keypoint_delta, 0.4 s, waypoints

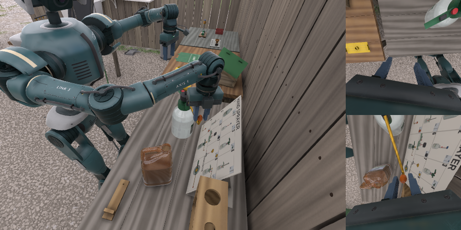R 116 439 470, -1 100 0, 99 1 15, 27. L -8 401 910, -2 100 1, -52 0 -85, 59. Base. Camera 746, 2 68 74, 100 -3 0

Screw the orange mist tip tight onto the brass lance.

R499500500524500466478500534 B500500500
